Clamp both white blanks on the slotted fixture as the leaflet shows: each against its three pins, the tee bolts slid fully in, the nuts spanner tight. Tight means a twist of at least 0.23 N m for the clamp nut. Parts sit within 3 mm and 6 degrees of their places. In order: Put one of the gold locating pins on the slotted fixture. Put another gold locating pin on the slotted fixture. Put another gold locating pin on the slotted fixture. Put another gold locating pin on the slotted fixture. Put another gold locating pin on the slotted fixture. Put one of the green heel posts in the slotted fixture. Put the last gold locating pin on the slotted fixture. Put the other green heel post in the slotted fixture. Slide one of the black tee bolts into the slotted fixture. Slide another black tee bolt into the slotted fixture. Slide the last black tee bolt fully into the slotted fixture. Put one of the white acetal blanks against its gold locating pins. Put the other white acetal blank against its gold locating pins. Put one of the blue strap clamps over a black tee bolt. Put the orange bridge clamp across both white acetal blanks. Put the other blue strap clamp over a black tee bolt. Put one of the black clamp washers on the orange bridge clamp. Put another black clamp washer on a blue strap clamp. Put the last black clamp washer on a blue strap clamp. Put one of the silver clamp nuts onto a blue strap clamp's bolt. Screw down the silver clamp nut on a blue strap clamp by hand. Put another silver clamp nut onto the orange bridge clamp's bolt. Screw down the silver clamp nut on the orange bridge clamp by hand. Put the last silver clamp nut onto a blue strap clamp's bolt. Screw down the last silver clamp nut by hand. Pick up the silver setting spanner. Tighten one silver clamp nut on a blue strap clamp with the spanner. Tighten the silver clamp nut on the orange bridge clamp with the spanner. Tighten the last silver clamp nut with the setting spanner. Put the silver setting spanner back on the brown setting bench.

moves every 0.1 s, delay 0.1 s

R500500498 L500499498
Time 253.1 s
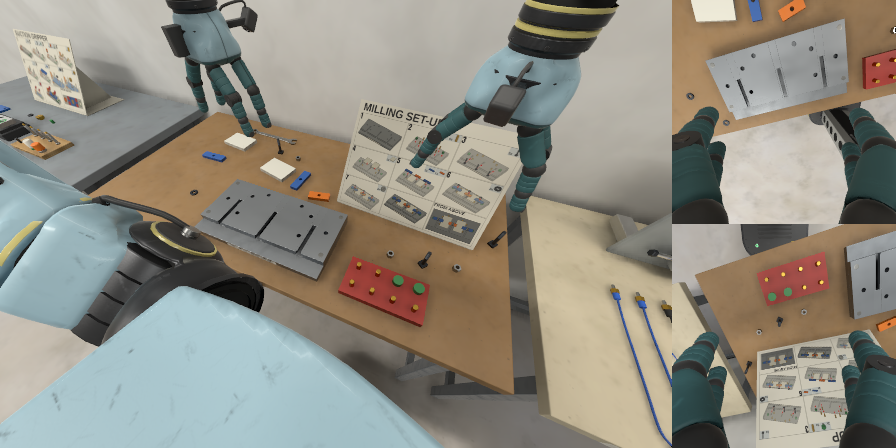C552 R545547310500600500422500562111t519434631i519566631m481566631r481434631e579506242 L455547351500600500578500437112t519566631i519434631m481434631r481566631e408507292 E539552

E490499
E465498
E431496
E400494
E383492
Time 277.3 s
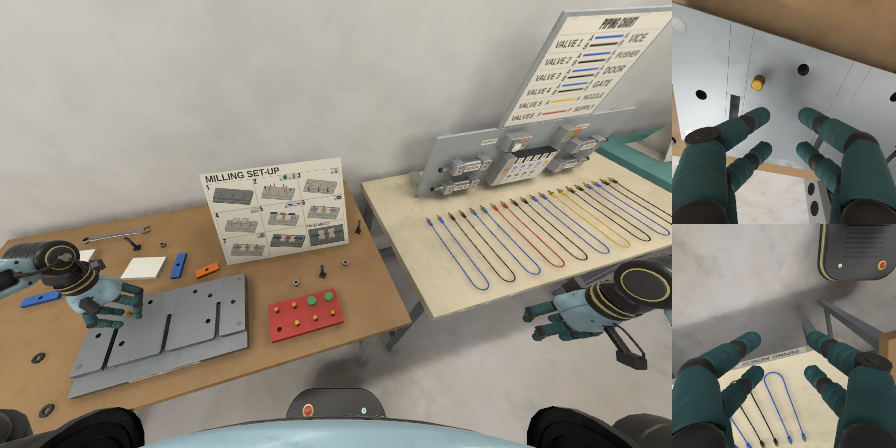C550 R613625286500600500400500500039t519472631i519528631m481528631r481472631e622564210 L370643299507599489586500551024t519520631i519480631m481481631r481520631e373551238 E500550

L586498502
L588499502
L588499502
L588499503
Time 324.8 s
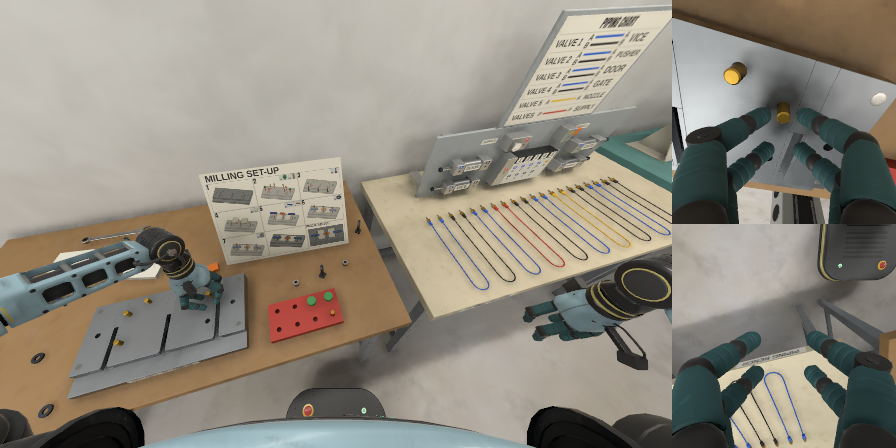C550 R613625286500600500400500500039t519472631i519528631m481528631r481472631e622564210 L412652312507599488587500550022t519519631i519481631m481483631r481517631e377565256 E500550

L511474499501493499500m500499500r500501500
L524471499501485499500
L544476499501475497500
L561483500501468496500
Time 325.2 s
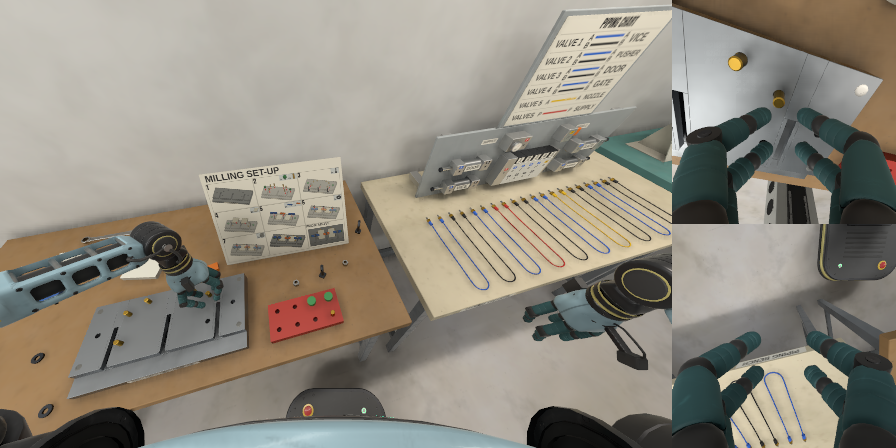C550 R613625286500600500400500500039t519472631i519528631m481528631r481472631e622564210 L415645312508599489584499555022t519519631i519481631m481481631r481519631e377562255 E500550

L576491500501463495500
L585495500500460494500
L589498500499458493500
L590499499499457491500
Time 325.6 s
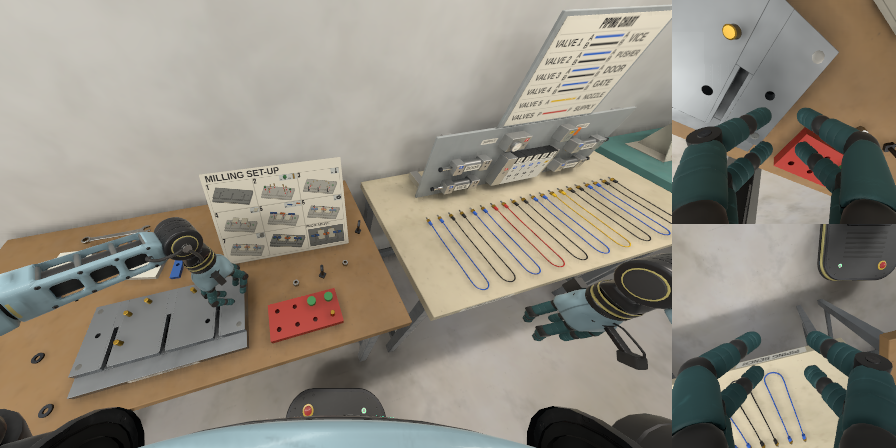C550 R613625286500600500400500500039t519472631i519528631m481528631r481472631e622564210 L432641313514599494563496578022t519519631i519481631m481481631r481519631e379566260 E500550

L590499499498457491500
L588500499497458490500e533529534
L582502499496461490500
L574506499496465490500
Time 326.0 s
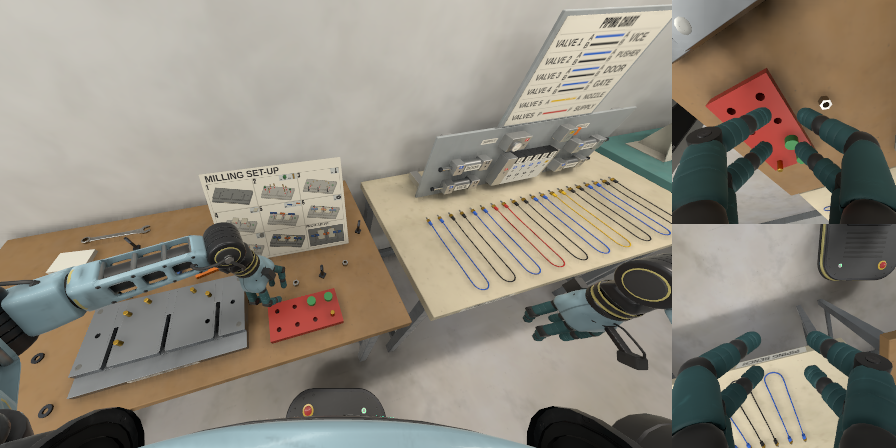C550 R613625286500600500400500500039t519472631i519528631m481528631r481472631e622564210 L463641313524597502516494599022t519519631i519481631m481481631r481519631e387575270 E500550

L558512499496471491500
L543517499497477492500
L524519499498485495500
L511517499
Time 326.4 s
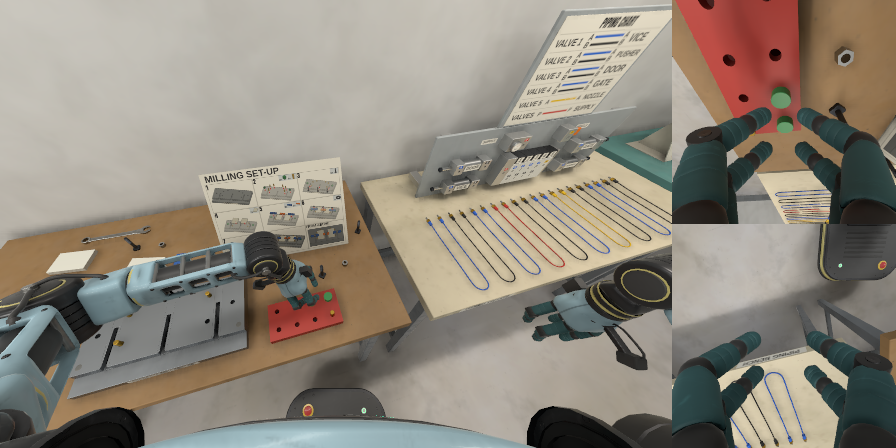C550 R613625286500600500400500500039t519472631i519528631m481528631r481472631e621564209 L484644313531595507482499598022t519519631i519481631m481481631r481519631e397584277 E500550

L503512499500496499500
L500506499
hold
hold
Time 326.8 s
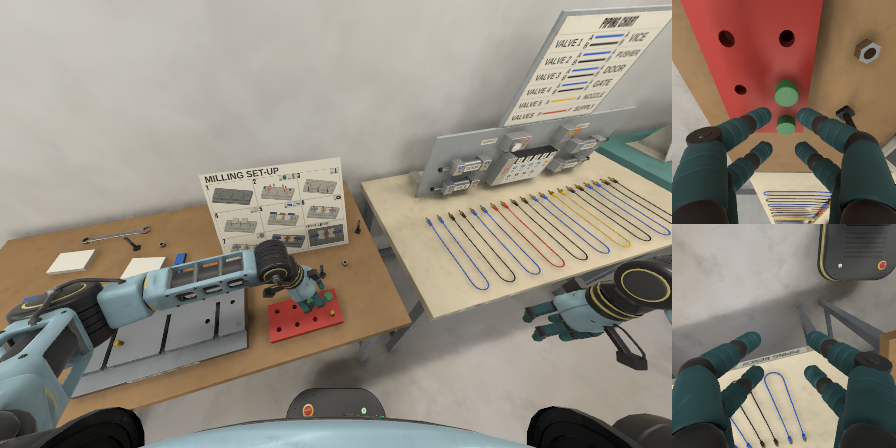C550 R613625286500600500400500500039t519472631i519528631m481528631r481472631e622564210 L487648313533594508475500597022t519519631i519481631m481481631r481519631e400587277 E500550

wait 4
L498500499
hold
hold
hold
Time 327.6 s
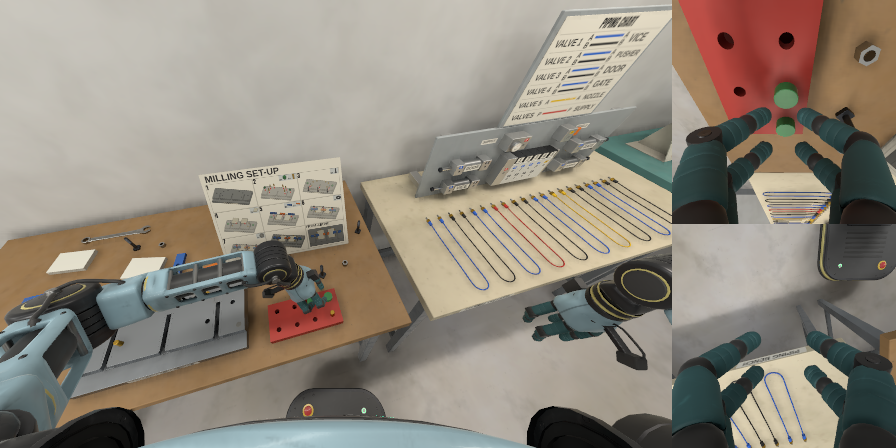C550 R613625286500600500400500500039t519472631i519528631m481528631r481472631e622564210 L487649313533594508475500597022t519519631i519481631m481481631r481519631e400587277 E500550

L499506500t500507500i500493500m500493500r500507500
L499513501i500492500m500492500r500508500
L499519500t500506500
L499519500
L498514499m500499500
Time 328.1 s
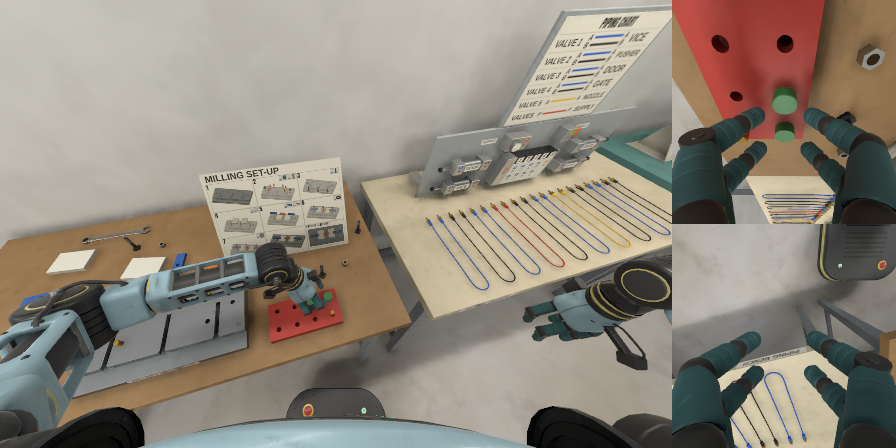C550 R613625286500600500400500500039t519472631i519528631m481528631r481472631e622564210 L487652313533594508475500597035t519526631i519475631m481475631r481525631e400588277 E500550

hold
hold
hold
hold
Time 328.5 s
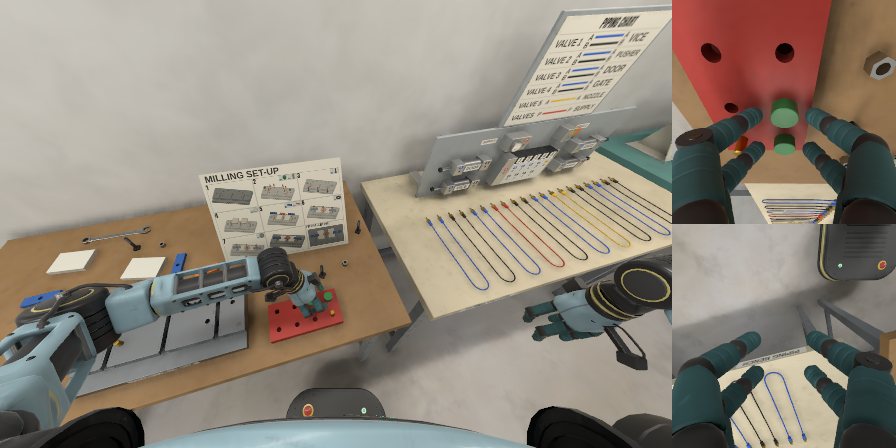C550 R613625286500600500400500500039t519472631i519528631m481528631r481472631e622564210 L487655313533594508475500597037t519526631i519473631m481474631r481527631e401589276 E500550

Lt500495500i500505500m500506500r500494500
Lt500499500i500501500m500502500r500498500
Lt500496500i500507499m500507499r500493499
Lt500493498i500512497m500512497r500488497
Lt500492498i500513497m500513496r500487496
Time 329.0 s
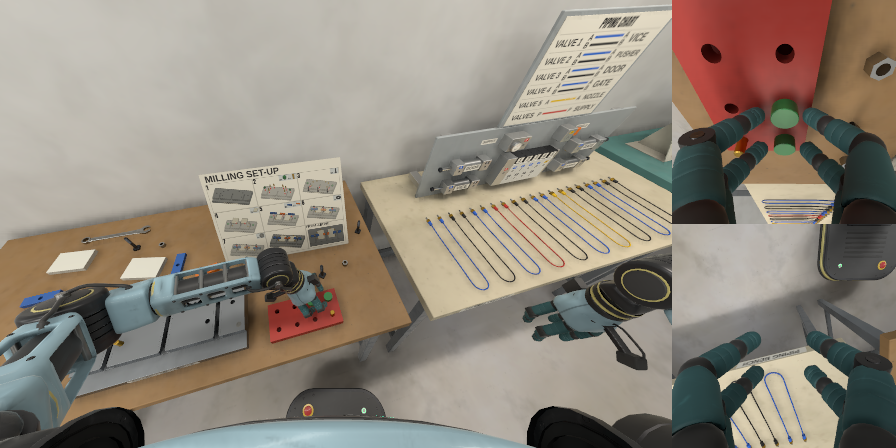C550 R613625286500600500400500500039t519472631i519528631m481528631r481472631e622564210 L487655313533594508475500597032t519524631i519476631m481477631r481523631e401589276 E500550

Li500507499m500507498r500493498
Lt500495499i500507499m500504499r500496499
Lt500493499i500508498m500504500r500496500
L499499499t500492499i500510497m500505499r500495499
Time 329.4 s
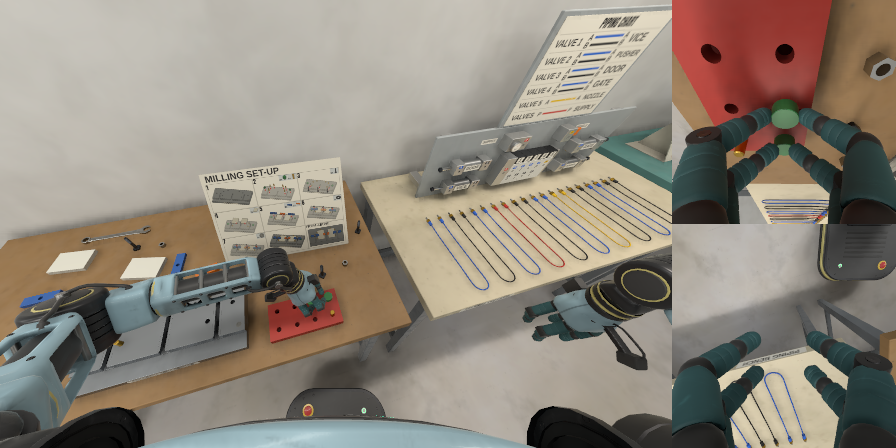C550 R613625286500600500400500500039t519472631i519528631m481528631r481472631e622564210 L487655313533594508475500597021t519519630i519482630m481488628r481512628e401589276 E500550

L499495499t500492498i500511497m500505499
L500490499t500492498i500512496m500504499r500496499
L500484500
L498480499
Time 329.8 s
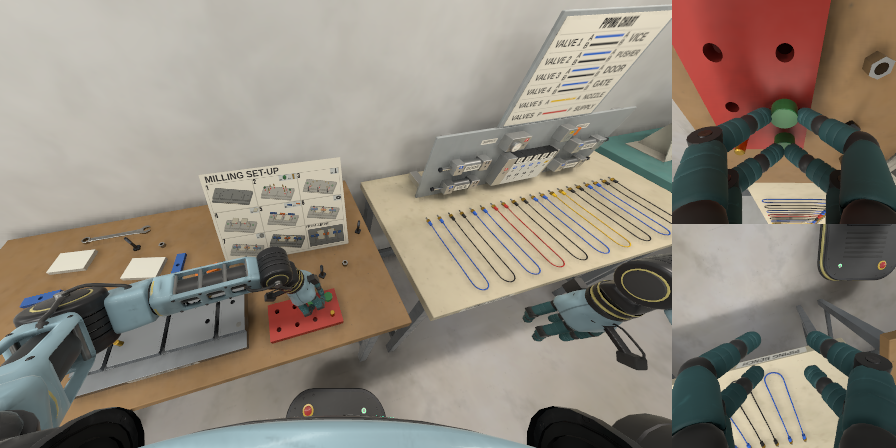C550 R613625286500600500400500500039t519472631i519528631m481528631r481472631e622564210 L487655313533594508475500597020t519518630i519482630m481493627r481508627e401589276 E500550

L490475498
L478473496500499500500
L463476493500498500500
L449483491500497500500
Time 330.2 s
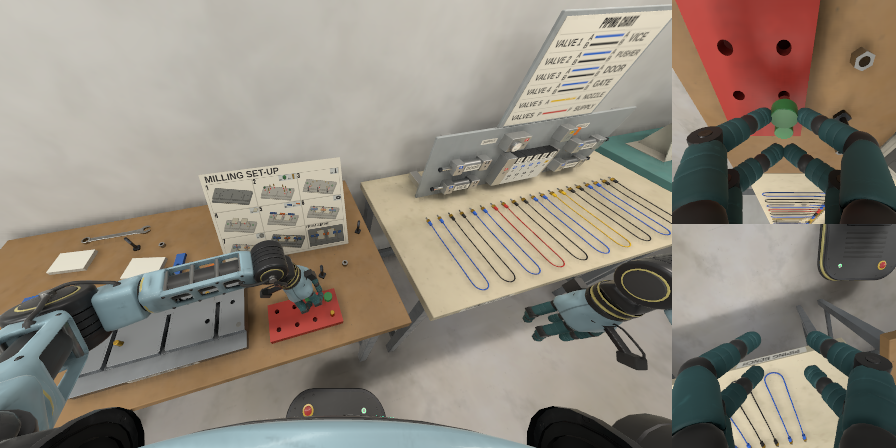C550 R613625286500600500400500500039t519472631i519528631m481528631r481472631e621564210 L484648313533594509474500597020t519518631i519482630m481493627r481507627e398586276 E500550

L439490489500496500500e458468465
L433495488500496500500
L430498488500496500500
L429499488
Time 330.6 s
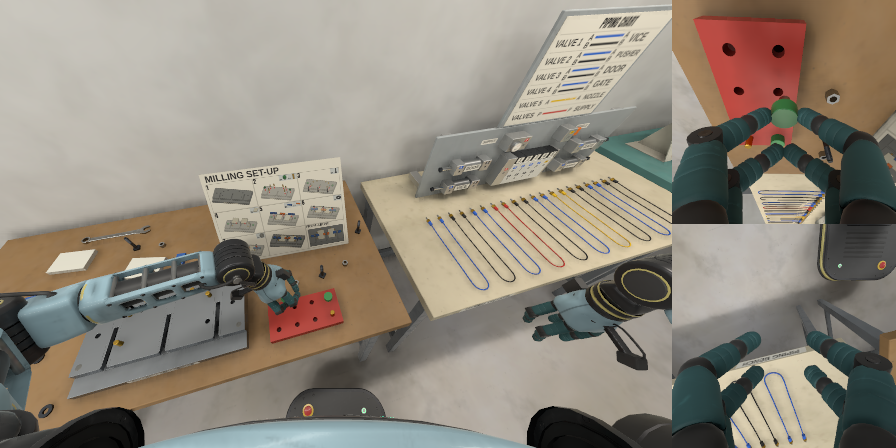C550 R613625286500600500400500500039t519472631i519528631m481528631r481472631e622564210 L468643311533594510471500596020t519518631i519482630m481493627r481507627e386577266 E500550

L429500488500497500500
L429500487500496500500
L429500488500496501500
L429500488500496501500
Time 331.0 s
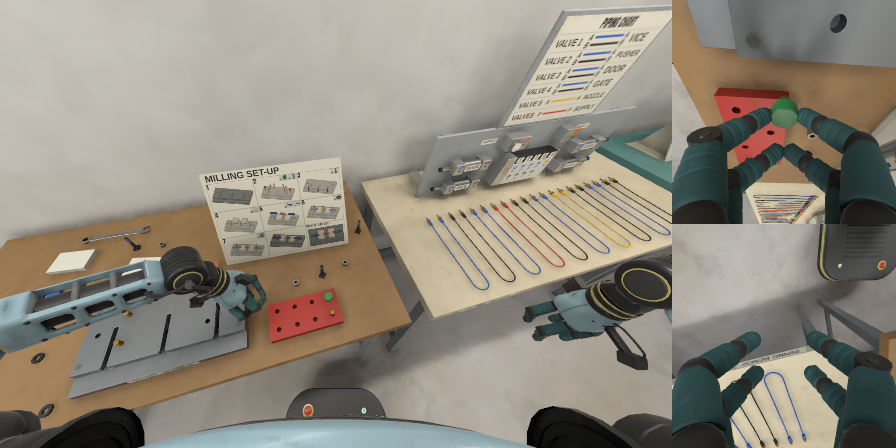C550 R613625286500600500400500500039t519472631i519528631m481528631r481472631e622564210 L446643307533594512467500594020t519518631i519482630m481493627r481507627e376564252 E500550

L430499488499496501500
L430499487499496500500
L429499488500496500500
L429499488500496500500
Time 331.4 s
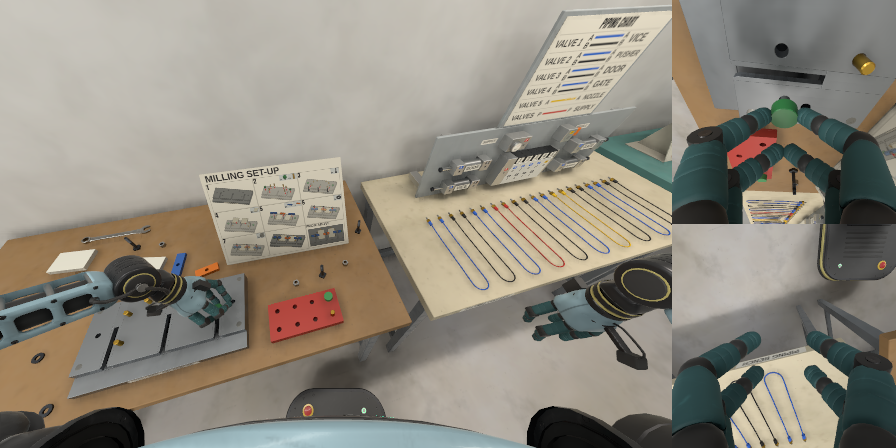C550 R613625286500600500400500500039t519472631i519528631m481528631r481472631e622564210 L424643304532594512463500593020t519518631i519482630m481493627r481507627e373553240 E500550

L429499488
L429499488500496501500
L430500488500496501500
L430500488500496501500e501495489
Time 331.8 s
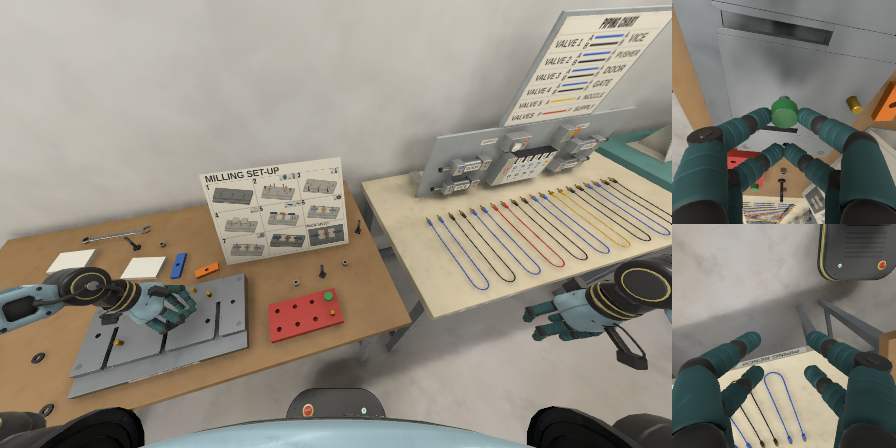C550 R613625286500600500400500500039t519472631i519528631m481528631r481472631e622564210 L403643300532594514459500591020t519518631i519482630m481493627r481507627e373545233 E500550

L430500488500496500500
L430499488500496500500
L430499487
L432499488500497501500
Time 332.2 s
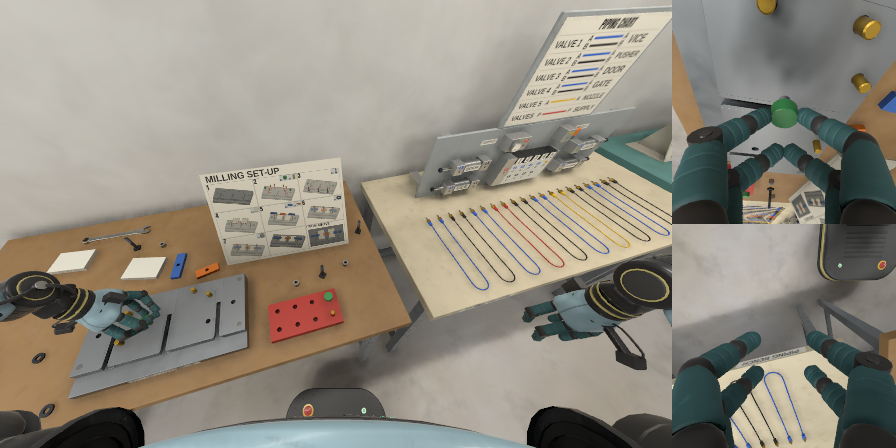C550 R613625286500600500400500500039t519472631i519528631m481528631r481472631e622563210 L383644297531594515456500590020t519518631i519482630m481493627r481507627e374544230 E500550

L437499489501497501500
L443500490501497501500
L451500491500497501500
L459502492
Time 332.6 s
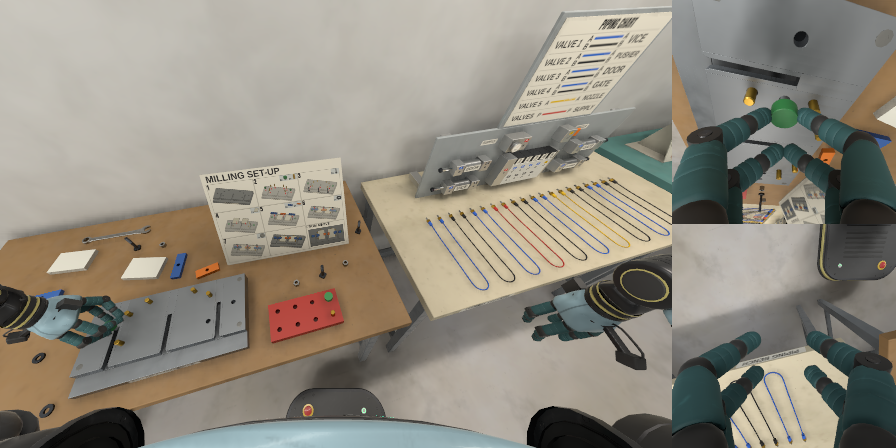C550 R613626286500600500400500500039t519472631i519528631m481528631r481472631e622564210 L363644294531594516453500588020t519518631i519482630m481493627r481507627e373546232 E500550

L473506495500498501500
L486511497
L495510498
hold
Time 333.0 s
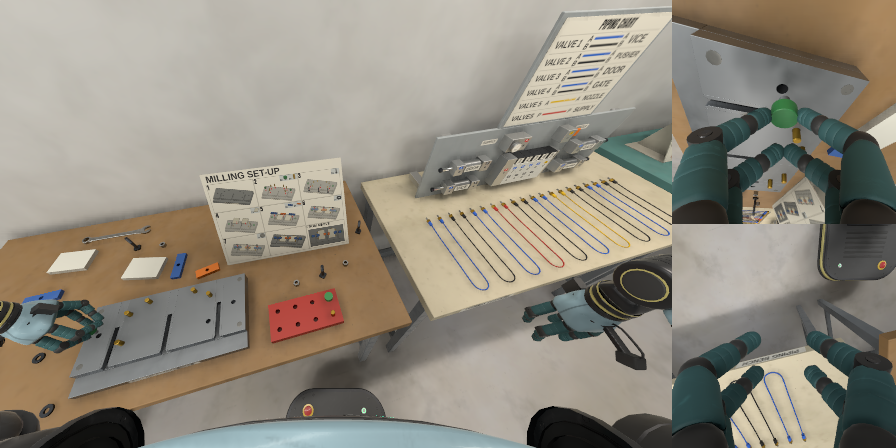C550 R613625286500600500400500500039t519472631i519528631m481528631r481472631e622564210 L350645292530594517451500587020t519518631i519482630m481493627r481507627e373549235 E500550

hold
hold
hold
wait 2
L502499500
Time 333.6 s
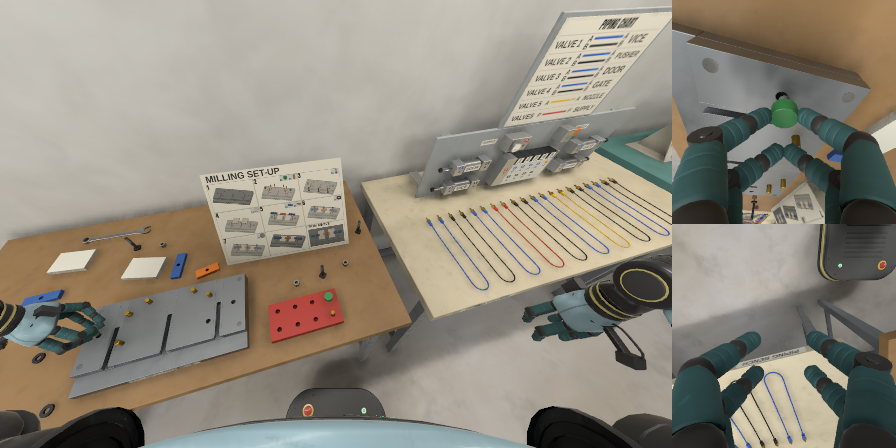C550 R613626286500600500400500500039t519472631i519528631m481528631r481472631e622564210 L349647292530594517450500587020t519518631i519482630m481493627r481507627e373550236 E500550

hold
hold
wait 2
L501501498
L501503497
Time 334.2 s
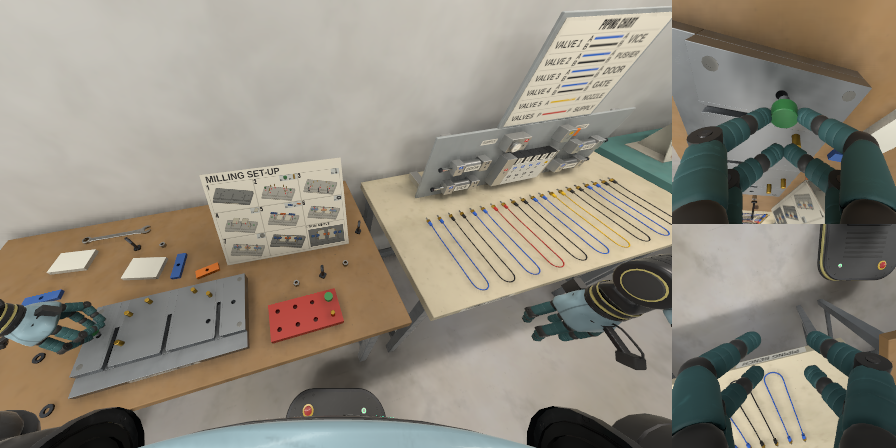C550 R613626286500600500400500500039t519472631i519528631m481528631r481472631e622564210 L350647292530594517450500587020t519518631i519482630m481493627r481507627e373550235 E500550

hold
hold
hold
hold
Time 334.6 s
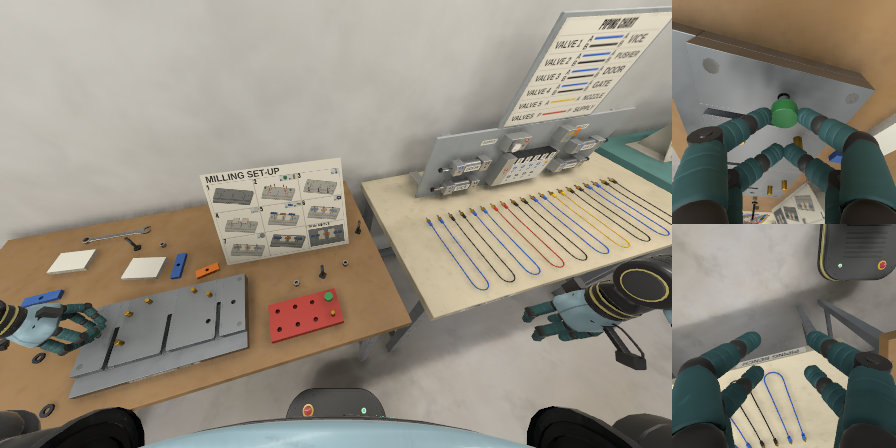C550 R613626286500600500400500500039t519472631i519528631m481528631r481472631e622564210 L350648292530594517450500587020t519518631i519482630m481493627r481507627e373550235 E500550

L501500499
L501501499
L501503499
L500504499
L500506499
L500508499
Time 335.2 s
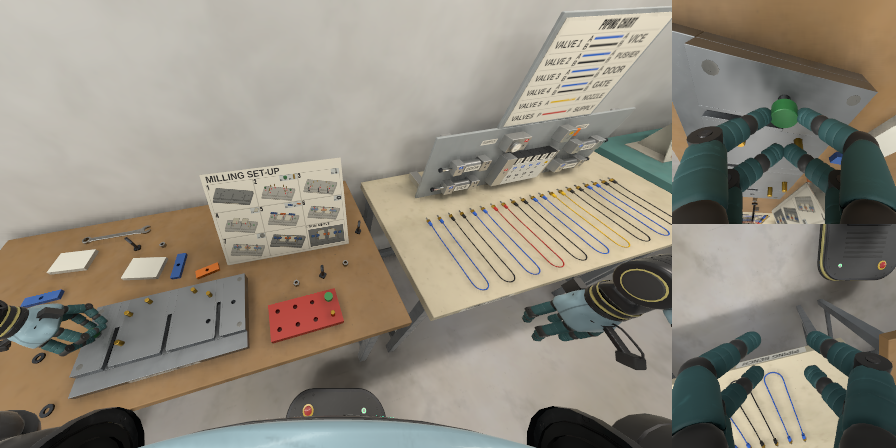C550 R613626286500600500400500500039t519472631i519528631m481528631r481472631e622564210 L350649291530594517450500587020t519518631i519482630m481493627r481507627e373550236 E500550

L501508499
L501507499
hold
hold
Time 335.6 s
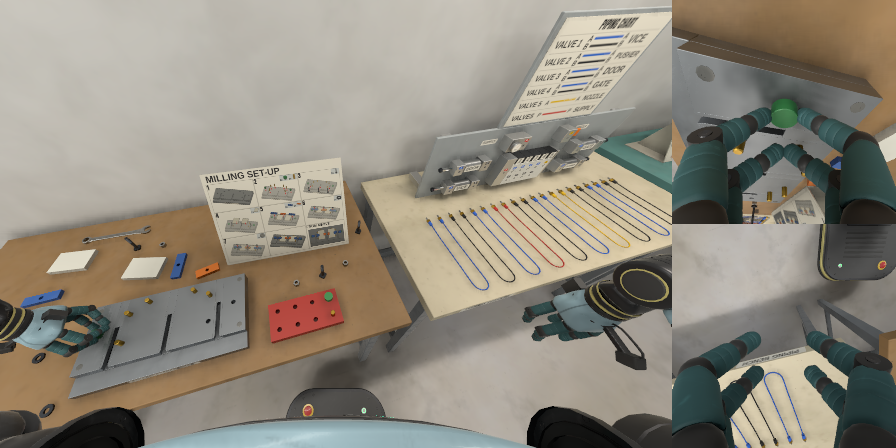C550 R613626286500600500400500500039t519472631i519528631m481528631r481472631e622564210 L350651291530594517450500587020t519518631i519482630m481493627r481507627e373552237 E500550

hold
Lt500494499i500510497r500499500
Lt500498500i500503499m500501500
Lt500501500i500499500m500499500r500501500
Lt500503499i500497500m500497500r500503500
Lt500505499i500495500m500495500r500505500
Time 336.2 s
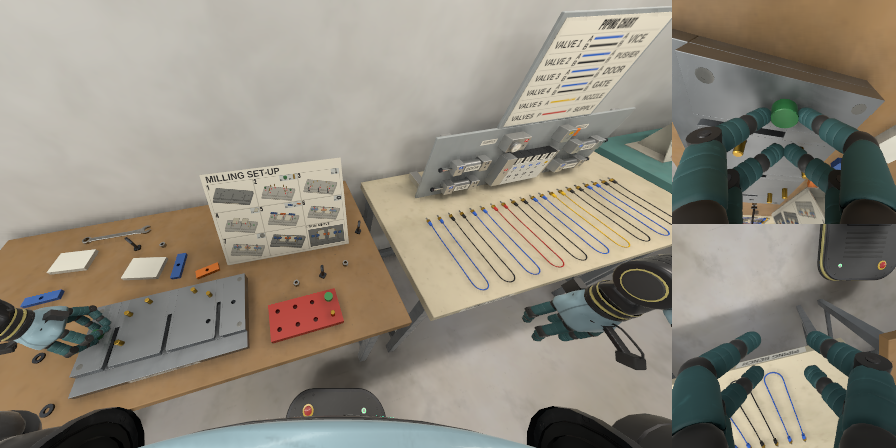C549 R613626286500600500400500500039t519472631i519528631m481528631r481472631e622564210 L350652291529594517450500587023t519520631i519481630m481492628r481508628e373552237 E500550

Lt500506500i500493500m500488502r500512502
Lt500503501m500487503r500512503
Li500494501m500489503r500511503
L500498499i500497501m500493502
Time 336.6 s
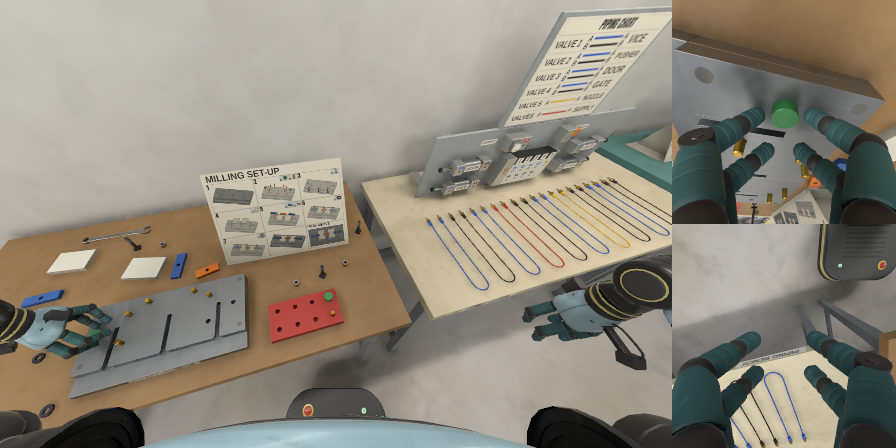C550 R613626286500600500400500500039t519472631i519528631m481528631r481472631e622564210 L350652291530594517450500587034t519525631i519475630m481481630r481519630e373552237 E500550

L500492499i500501501m500496501r500504501
L502485500i500502500
L512476501
L526472502499500501500m500499500r500501500
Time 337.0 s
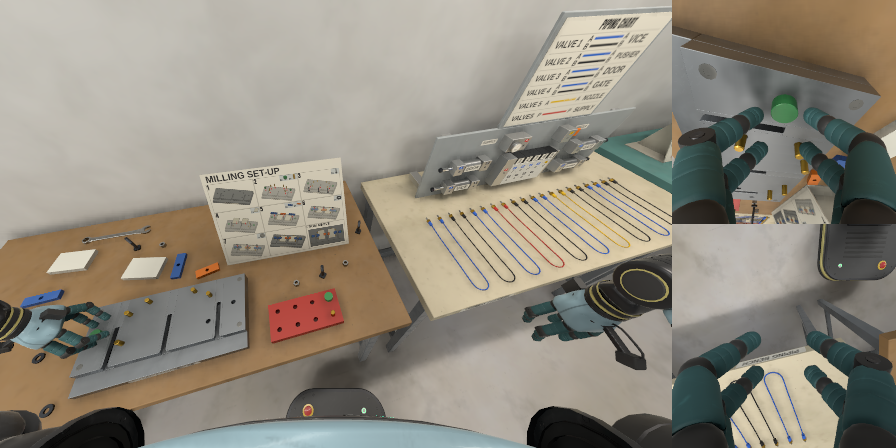C550 R613626286500600500400500500039t519472631i519528631m481528631r481472631e622564210 L350650291529594517450500587034t519525631i519474631m481477631r481523631e373551236 E500550

L547475504
L565482506498500502500e504477478
L581490508498500502500
L590495509498500502500
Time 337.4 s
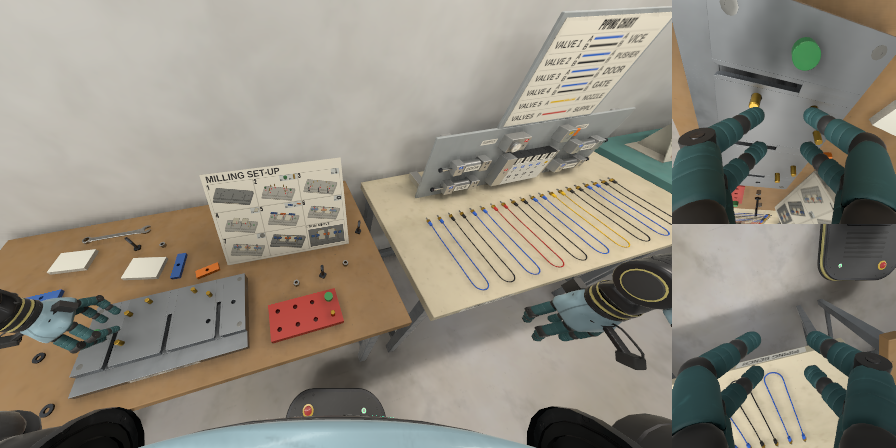C549 R613625286500600500400500500039t519472631i519528631m481528631r481472631e622563210 L364642293527595516450500587034t519525631i519475631m481476631r481524631e374543230 E500550

L594498509499500502500
L596499509499500502500
L596499509499500502500
L596499509499500502500
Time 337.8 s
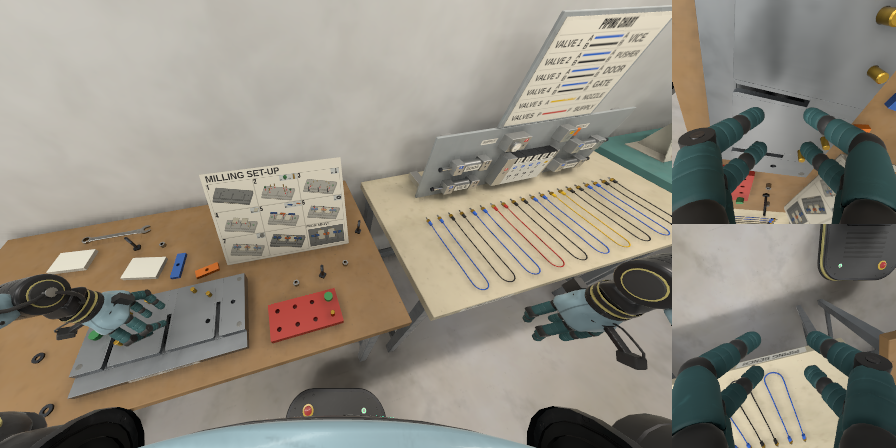C549 R613625286500600500400500500039t519472631i519528631m481528631r481472631e622564210 L392642296524596514450500587034t519525631i519475631m481476631r481524631e374539229 E500550

L596499510499500502500
L595499510499500502500
L595499510499500502500
L595499510499499502500
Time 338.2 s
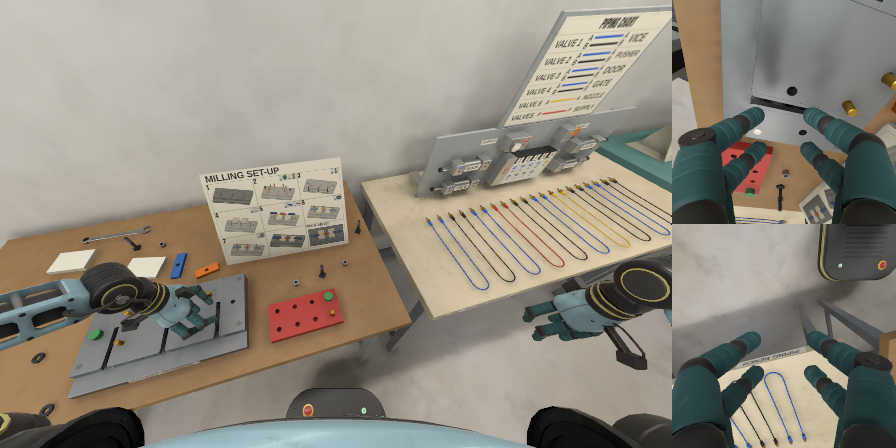C549 R613625286500600500400500500039t519472631i519528631m481528631r481472631e622564210 L422642298521597512451500587034t519525631i519475631m481476631r481524631e373547237 E500550

L594498510499499503500e519569558
L594498510499499503500e531570564
L595498509499500503500e545567569
L595498509499500503500
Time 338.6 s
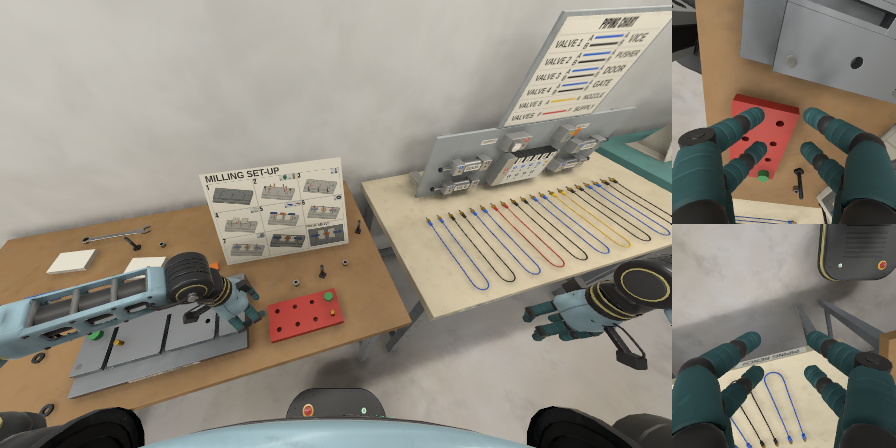C550 R613625286500600500400500500039t519472631i519528631m481528631r481472631e622564210 L451642302518598510450500587034t519525631i519475631m481476631r481524631e377568253 E500550

L595498508499500503500
L594499508499500502500
L589500507499500502500
L580503506499500502500
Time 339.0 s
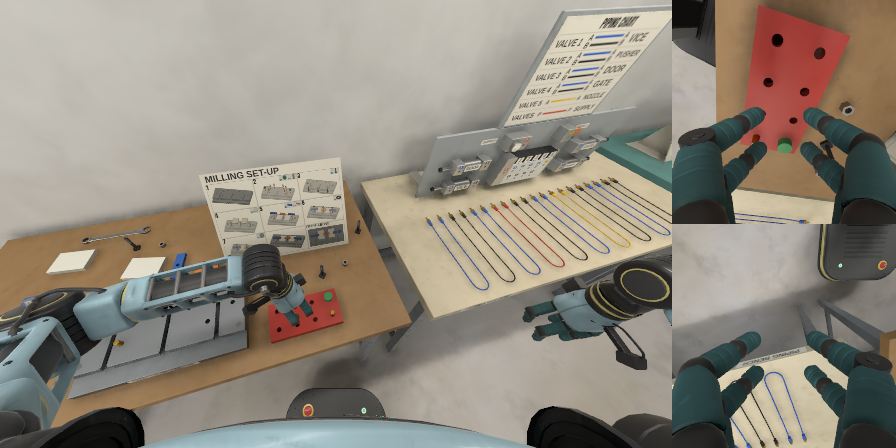C550 R613625286500600500400500500039t519472631i519528631m481528631r481472631e622563210 L480642305514599508450500587034t519525631i519475631m481476631r481524631e396586273 E500550

L565508504
L548514502500500501500
L529516501500500500500
L514515500
